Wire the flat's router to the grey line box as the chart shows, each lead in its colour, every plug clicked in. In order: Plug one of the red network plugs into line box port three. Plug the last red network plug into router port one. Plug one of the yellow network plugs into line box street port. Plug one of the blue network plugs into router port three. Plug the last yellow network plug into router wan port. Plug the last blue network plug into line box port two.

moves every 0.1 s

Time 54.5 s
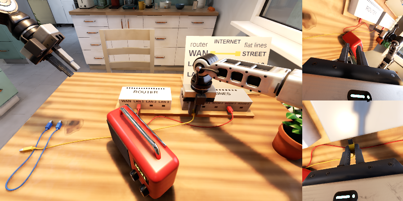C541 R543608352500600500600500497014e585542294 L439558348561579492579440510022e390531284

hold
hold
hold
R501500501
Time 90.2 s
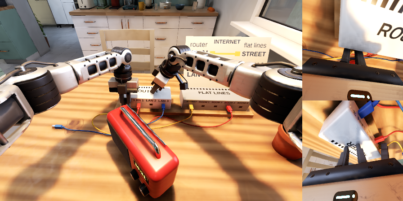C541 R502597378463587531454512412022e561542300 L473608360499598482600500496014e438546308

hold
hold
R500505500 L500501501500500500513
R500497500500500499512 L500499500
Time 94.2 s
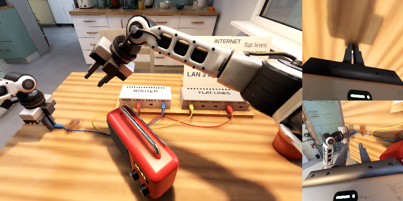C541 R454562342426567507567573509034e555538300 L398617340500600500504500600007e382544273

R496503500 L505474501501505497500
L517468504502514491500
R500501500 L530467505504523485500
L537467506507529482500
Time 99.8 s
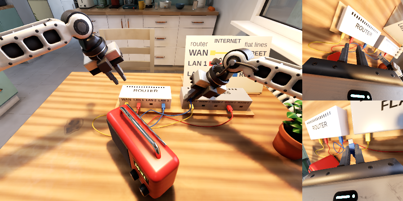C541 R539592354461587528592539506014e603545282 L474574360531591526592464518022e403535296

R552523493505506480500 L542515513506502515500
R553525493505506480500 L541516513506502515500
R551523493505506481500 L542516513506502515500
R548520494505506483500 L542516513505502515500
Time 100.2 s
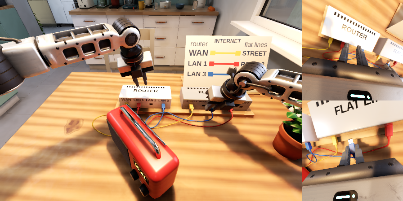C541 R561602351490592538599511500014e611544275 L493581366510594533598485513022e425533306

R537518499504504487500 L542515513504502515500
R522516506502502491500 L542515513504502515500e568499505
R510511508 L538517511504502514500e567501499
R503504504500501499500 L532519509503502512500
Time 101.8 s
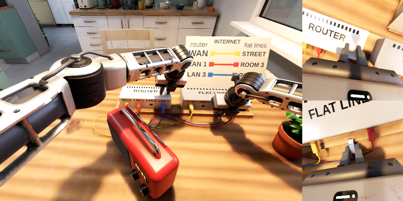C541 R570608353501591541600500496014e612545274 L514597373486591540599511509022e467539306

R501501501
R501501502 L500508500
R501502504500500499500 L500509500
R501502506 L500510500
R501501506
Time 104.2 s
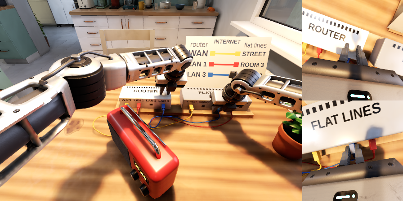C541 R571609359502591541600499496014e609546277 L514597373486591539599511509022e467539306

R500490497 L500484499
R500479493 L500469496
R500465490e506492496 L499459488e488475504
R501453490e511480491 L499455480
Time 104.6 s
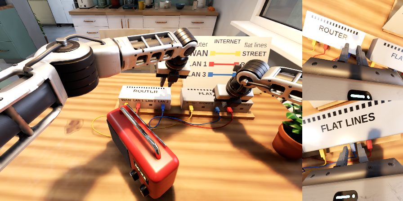C541 R570599356502591541600499496027e611544276 L514583370486591539599511509022e464533307

R500462484e512478489 L498460479
R499461484e510482490 L498465480
R499464485e508486491 L499471483
R500469488e506488494 L500480487
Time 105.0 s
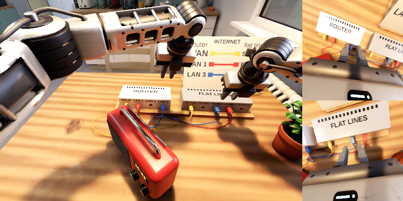C541 R570583349502591541600499496027e615536272 L514569361486591539599511509022e458524308

R500477491e504489494 L499491494
R500484493e502492497
R499492497e500497500 L500500500
hold
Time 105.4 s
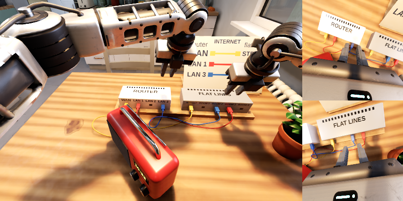C541 R570576347502591541600499496027e616532270 L514567360486591539599511509022e457522307

R500501500
hold
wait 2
R500499500
hold
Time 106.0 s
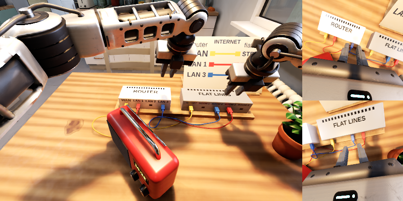C541 R570577347502591541600499496027e616532270 L514567360486591539599512509022e457522307

hold
hold
hold
hold
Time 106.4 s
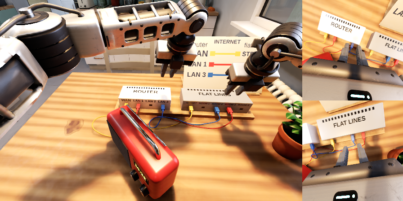C541 R570576347502591541600499496027e616532270 L514567360486591539599512509022e457522307

hold
hold
hold
hold
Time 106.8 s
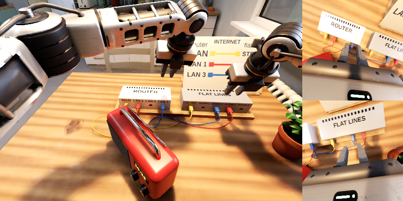C541 R570576347502591541600499496027e616532270 L514567360486591539599512509022e457522307

done
